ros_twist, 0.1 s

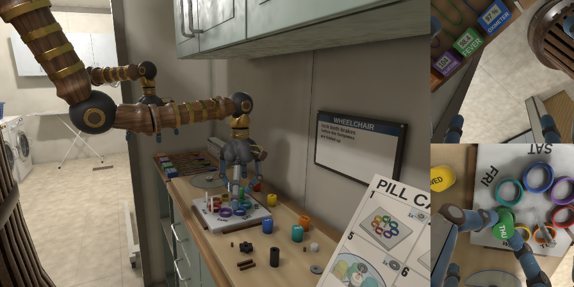R 662 -187 82, 0 0 -100, -79 62 0, 23, tips 0 -21 177, 121 0 175, 0 21 178, -121 0 175. L 483 293 200, 0 0 -100, 0 -100 0, 195, tips 0 110 179, 110 0 179, 0 -110 179, -110 0 179. Base. Camera 242 -894 457, 41 88 -25, 90 -43 -3

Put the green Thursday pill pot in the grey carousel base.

right_twist: {linear: {x: -0.001, y: 0.000, z: -0.030}, angular: {x: 0.00, y: 0.00, z: 0.00}}
right_gripper: {position: 0.008}
right_thumb: {thumb_x: 0.000, thumb_y: -0.024, thumb_z: 0.008}
right_index: {index_x: 0.000, index_y: 0.000, index_z: 0.000}
right_middle: {middle_x: 0.000, middle_y: 0.031, middle_z: 0.015}
right_ring: {ring_x: 0.000, ring_y: 0.000, ring_z: 0.000}
left_twist: {linear: {x: 0.000, y: 0.000, z: 0.000}, angular: {x: 0.00, y: 0.00, z: 0.00}}
left_gripper: {position: 0.195}
left_thumb: {thumb_x: 0.000, thumb_y: 0.000, thumb_z: 0.000}
left_index: {index_x: 0.000, index_y: 0.000, index_z: 0.000}
left_middle: {middle_x: 0.000, middle_y: 0.000, middle_z: 0.000}
left_ring: {ring_x: 0.000, ring_y: 0.000, ring_z: 0.000}
cmd_vel: {linear: {x: 0.000, y: 0.000}, angular: {z: 0.00}}
